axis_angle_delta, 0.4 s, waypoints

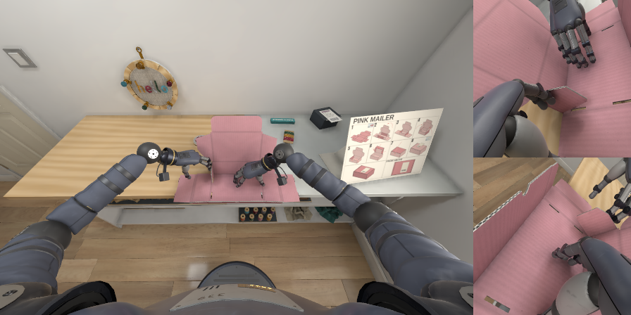R 488 -60 14, 1 2 -100, -2 100 2, 96, tips 15 -12 123, 21 104 125, 3 111 123, -13 108 121, -28 105 102. L 522 166 62, 7 -14 -99, -43 89 -16, 79, tips 15 1 124, 23 -93 125, 6 -94 125, -10 -40 66, -21 -39 59. Base. Head 0 50. Camera 124 1 632, 64 0 -76, 0 -100 0

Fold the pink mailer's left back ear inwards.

right position: -0.2 -0.4 -1.4; rotation: -0.89 0.45 0.08 1.8; thumb: 0.1 0.0 0.0; index: 0.0 0.2 -0.1; middle: 0.1 -0.4 0.2; ring: 0.0 -0.1 0.0; little: 0.0 0.1 0.0
left position: -0.7 -4.0 -0.5; rotation: 0.19 0.15 0.97 11.0; gripper: 8.0; thumb: -0.1 0.0 0.0; index: 0.0 -0.1 -0.1; middle: 0.0 0.0 0.0; ring: 0.0 0.0 0.1; little: 0.0 0.0 0.0
base: 0.0 0.0 0.0
head: 0.1 0.0
